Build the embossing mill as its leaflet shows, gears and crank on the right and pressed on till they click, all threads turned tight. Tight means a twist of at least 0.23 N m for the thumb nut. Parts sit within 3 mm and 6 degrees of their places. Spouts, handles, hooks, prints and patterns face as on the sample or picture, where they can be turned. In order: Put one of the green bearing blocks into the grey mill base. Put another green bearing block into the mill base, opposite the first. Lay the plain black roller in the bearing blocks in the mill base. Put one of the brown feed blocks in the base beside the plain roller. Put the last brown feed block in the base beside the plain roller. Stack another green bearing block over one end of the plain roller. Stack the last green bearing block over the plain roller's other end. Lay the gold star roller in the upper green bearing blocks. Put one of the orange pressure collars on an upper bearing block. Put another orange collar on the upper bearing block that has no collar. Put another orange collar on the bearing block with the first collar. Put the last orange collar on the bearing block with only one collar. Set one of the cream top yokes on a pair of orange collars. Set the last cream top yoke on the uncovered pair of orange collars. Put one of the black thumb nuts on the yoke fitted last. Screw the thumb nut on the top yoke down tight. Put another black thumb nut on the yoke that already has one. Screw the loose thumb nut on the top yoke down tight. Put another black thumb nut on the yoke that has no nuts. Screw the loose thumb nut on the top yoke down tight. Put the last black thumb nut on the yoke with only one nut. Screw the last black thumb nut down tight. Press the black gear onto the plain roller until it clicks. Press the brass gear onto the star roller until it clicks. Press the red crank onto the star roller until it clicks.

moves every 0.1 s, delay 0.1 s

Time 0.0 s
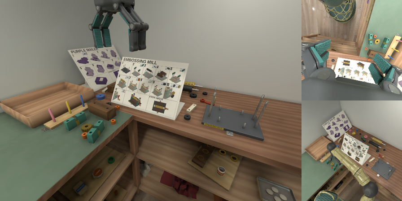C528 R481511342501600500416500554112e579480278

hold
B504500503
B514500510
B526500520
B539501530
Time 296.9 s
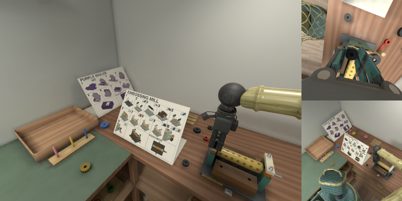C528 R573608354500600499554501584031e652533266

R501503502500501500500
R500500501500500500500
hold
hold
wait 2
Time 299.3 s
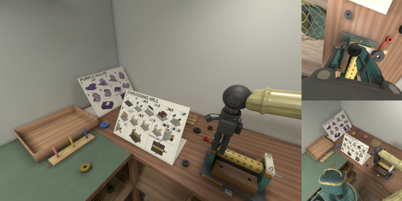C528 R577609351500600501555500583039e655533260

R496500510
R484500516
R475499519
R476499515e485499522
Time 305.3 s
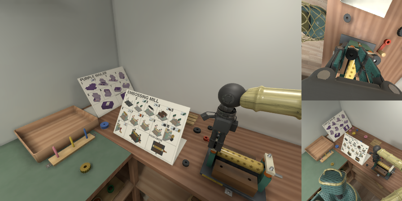C528 R573609354500600500555500583031e652532265

R501500499500504500500
R501500500500522500500e498495499
R501500500500540499500
R501500499499533499500
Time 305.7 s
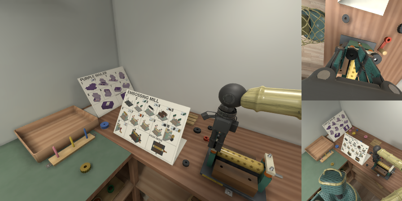C528 R573609354499600500572500570030e651530265

R500500499499514500500
hold
hold
R501500499499522500500
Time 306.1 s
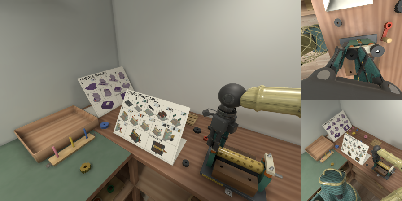C528 R573609354500600500585500553030e650528265

R501500499499544500500e493486498
R500499499499553500500
R500499499499552500500
R500499499499535500500
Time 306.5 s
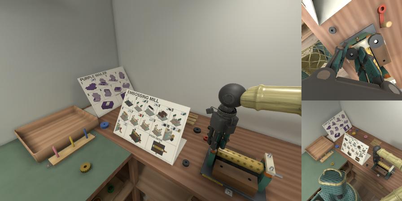C528 R573608354500600501600500495030e647520264

R500499499499514500500
hold
hold
R500499499499523500500
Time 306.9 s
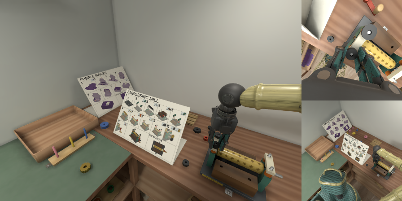C528 R573608354500600501597500474030e646519263

R500499499499546500500e490483499
R500499499499555500500
R499499500499551500500
R499499500499532500500
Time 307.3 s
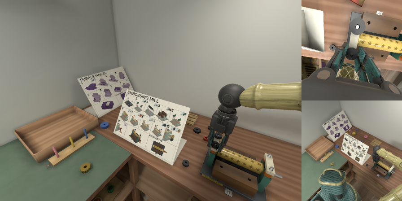C528 R573609354500600500563500422030e640511263

R499499500500512500500
hold
hold
R499499500500521500500
